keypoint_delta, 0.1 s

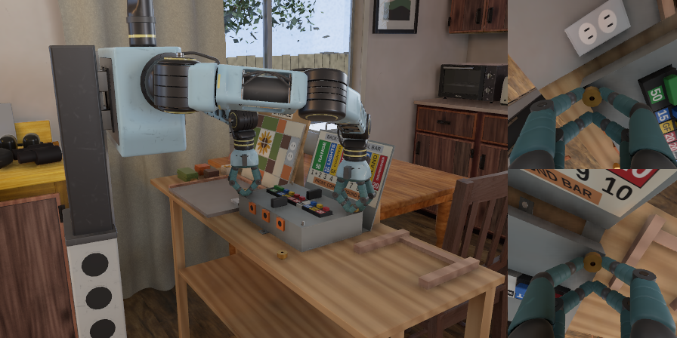R 258 417 1126, 0 100 -1, 81 0 -58, 18, tips 19 -16 130, 19 18 130, -19 5 126, -19 -4 125. L -33 419 1284, 1 100 0, 100 -1 4, 16, tips 19 15 130, 19 -17 131, -19 -5 126, -19 5 126. Base. Camera 497, 0 26 96, 100 2 0

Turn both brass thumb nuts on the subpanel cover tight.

R499499501512501491488501509t501526487i494458467m500472479r500526479 L496500496484499494515499506t499472485i501541471m500527480r500473480 B500500500
